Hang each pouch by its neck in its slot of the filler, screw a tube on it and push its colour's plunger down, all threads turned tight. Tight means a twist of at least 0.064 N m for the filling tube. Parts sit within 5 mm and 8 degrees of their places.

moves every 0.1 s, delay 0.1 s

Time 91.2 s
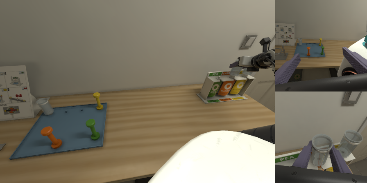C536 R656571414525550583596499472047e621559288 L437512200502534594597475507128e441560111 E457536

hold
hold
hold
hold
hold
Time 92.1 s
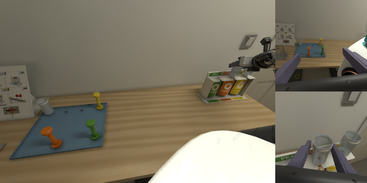C536 R655569411525550583596499472060e621560286 L437512200502534594597475507128e441560111 E457536

R495484480
R492481475499500501500
R491479470498500501500
R489479467498500501500e503501482
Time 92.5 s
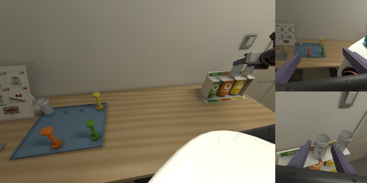C536 R652561401525551582596499472060e623560279 L437512200502534594597476507128e441560111 E457536

R488480466497500501500e502502483
R488481467496500502500
R490484471496499502500
R492487476497499501500
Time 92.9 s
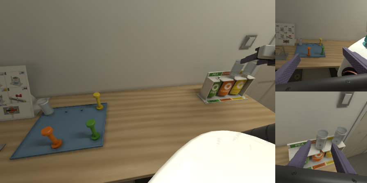C536 R647553386524555580596499472060e624559272 L437513200502534594597476507128e441560111 E457536

R494492484498500501500
R496496491
R498498496
hold
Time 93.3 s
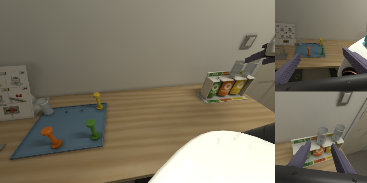C536 R645550381524557579596500472060e624558269 L437513200502534594597475507128e441560111 E457536

hold
hold
B500500505
B500500518
R499500501 B500500536
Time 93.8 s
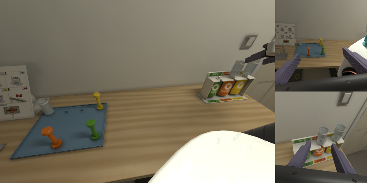C536 R645550381523557579596500472060e623558270 L437513200502534594597475507128e442560110 E457536

B500500550
R499500501 L500500499 B500500558
R499500501 B500500557
R499500500500499500500 B500500549
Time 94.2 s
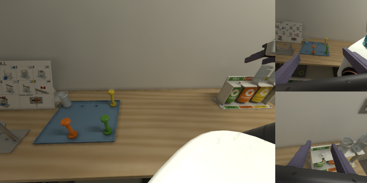C536 R645550382523557579596500472060e623558272 L437513199502534594597475507128e444560110 E457536

R500500500 B500500535
R502500499 B500500517
L500500501
R502500499
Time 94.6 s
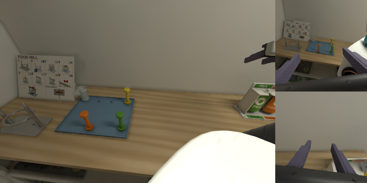C536 R645550381523557579596500472060e624558269 L437513199502534594597476507128e441560111 E457536

hold
hold
hold
R495501500500499500503
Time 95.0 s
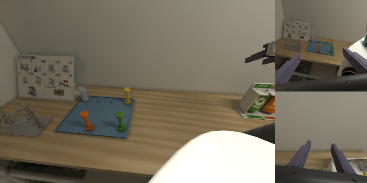C536 R646550381523557579596500473060e624558269 L437513199502534594597475507128e441560111 E457536

R489502501500498500500
R479504502500497500500
R469506502500495500500
R458508503500493500500
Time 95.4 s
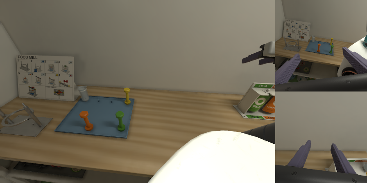C536 R639552382520557580597500476063e624559268 L437513199502534594597476507128e441560111 E457536

R450509503500491500500e498507501
R445510503500490500500e498506503
R444511504499490500500e499504505
R443511504499490500500e499502508
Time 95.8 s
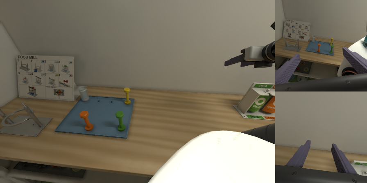C536 R616556383510557582599499489063e623562269 L437513199502534594597476507128e441560111 E457536

R443510503500490501500e499501508
R443510503500490501500e499499511
R444510503499490500500e499498515
R444510504500490500500e499497516
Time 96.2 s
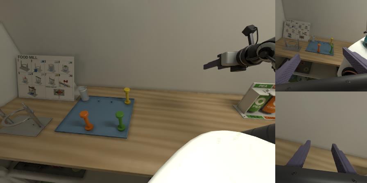C536 R591560385497557582600499504063e623561274 L437513199502534594597476507128e441560111 E457536

R443511504500490500500e498495520
R443511503499490500500
R443510502500490501500
R444510502500490501500
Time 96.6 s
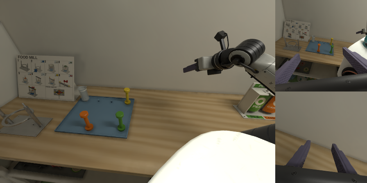C536 R566565387486557581598499518063e622558284 L437513199502534594597476507128e441560111 E457536

R444510502500490500500
R444511503500490500500e490489532
R444510503500490500500e488489534
R444510503500490500500
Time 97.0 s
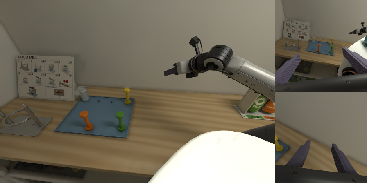C536 R541570388474557578595499532063e618553298 L437513199502534594597475507128e441561111 E457536

R444511502500490500500
R444510502500491500500
R444510502500491500500
R444510502500490501500
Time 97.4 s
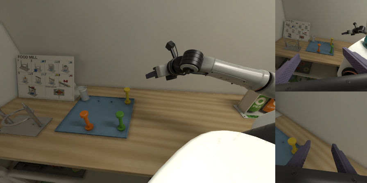C536 R516574389463558573589499545063e609544314 L437512199502534594597476507128e441560111 E457536

R444510502500490501500
R445510502500490500500
R444510501500490500500e464484528
R444510502500490500500e462483526
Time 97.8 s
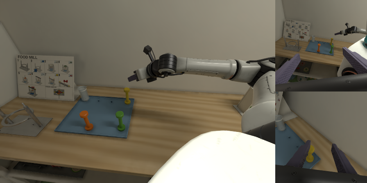C536 R492579391453558567581499558063e594537328 L437512199502534594597476507128e441560111 E457536

R445509502500490500500e461486523
R445510502500490500500
R445510502500491501500
R445510502500491501500
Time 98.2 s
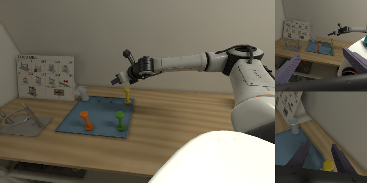C536 R467584392444558559572499570063e575532338 L437513199502534594597476507128e441560111 E457536

R445509502500490500500
R445509502500490500500
R445509502500491501500e452498506
R449511502500491501500
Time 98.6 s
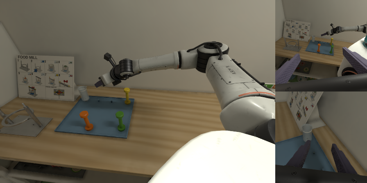C536 R442588392436558550561500579063e554532342 L437513199502534594597476507128e441560111 E457536

R455511502501492500500
R465511502501494500500
R475510502500496501500
R486508502500498501500
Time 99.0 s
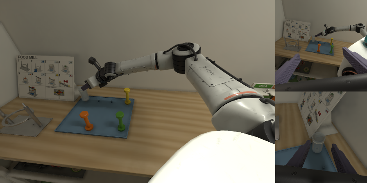C536 R424594393431558542552500585063e539534342 L437513199502534594597475507128e441560111 E457536

R494505502500499500500
R499502501
hold
hold
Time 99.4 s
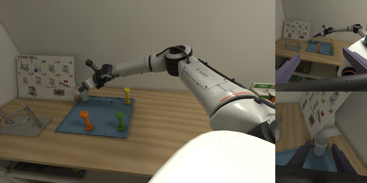C536 R421596393430558541551500586063e537535342 L437513199502534594597475507128e441560111 E457536

hold
R497503502
R494508504
R489514506
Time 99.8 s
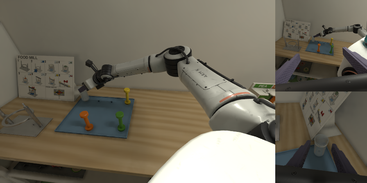C536 R420597394430558541551500586063e536535342 L437513199502534594597476507128e441560111 E457536

R485519509
R483522511
R483523511
R485519510
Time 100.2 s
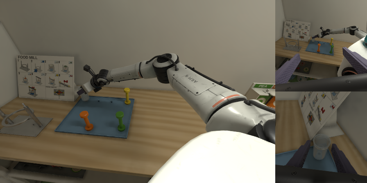C536 R413607398430558541551500586063e524543339 L437513199502534594597476507128e441560111 E457536

R489515508
R493509505
R496505502
hold
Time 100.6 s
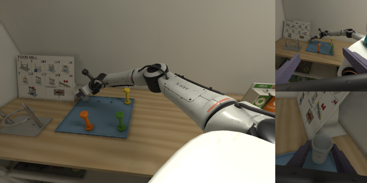C536 R410611400430558541551500586063e519549337 L437513199502534594597475507128e441560111 E457536

hold
R500500500500500500496
hold
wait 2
R500500500500500500496
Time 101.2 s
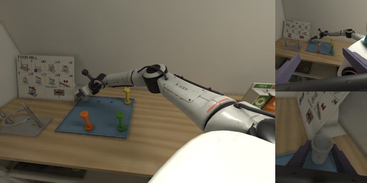C536 R409611400430558541551500586059e519549336 L437513199502534594597475507128e441560111 E457536

hold
R500500500500500500496
hold
R500500500500500500496
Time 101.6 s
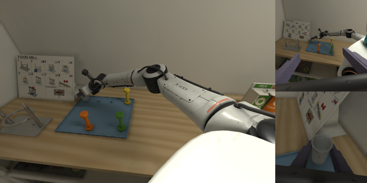C536 R409611400430558541551500586052e519549336 L437513199502534594597475507128e441560111 E457536

hold
R500500500500500500496
hold
R500500500500500500496
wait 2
R500497500
R500493500
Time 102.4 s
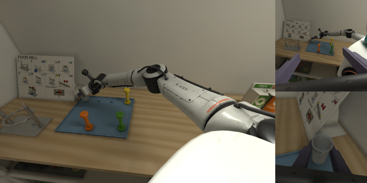C536 R409611400430558541551500586047e519549337 L437513199502534594597475507128e441560111 E457536

R501487500
R503482500
R510477501500502500500e513475506
R519475501500504500500
